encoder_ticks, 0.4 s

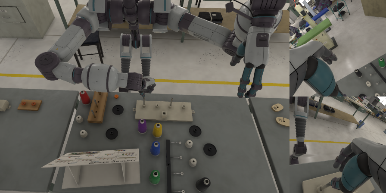R joints 113 25 -92 111 115 -67 -61, 484 115 918, 0 0 -100, -76 65 0, 27, tips 22 35 153, 33 82 154, 9 82 154. L joints 118 52 -35 88 66 -111 20, 740 443 1369, 0 0 -100, -100 0 0, 119, tips 21 14 152, 30 -130 154, 6 -130 154. Torso joints 412. Base. Camera 1183 134 1850, -58 -2 -81, -5 100 0
3332,2333,1000,3312,3354,1286,1359,27,22,35,153,33,82,154,9,82,154,3391,2644,1649,3049,2795,789,2279,119,21,14,152,30,-130,154,6,-130,154,412,0,0,2048

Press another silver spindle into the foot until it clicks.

3324,2327,996,3314,3343,1295,1365,27,22,35,153,33,83,154,9,82,154,3391,2644,1649,3048,2795,790,2278,119,21,14,152,30,-130,154,6,-130,154,412,0,0,2048
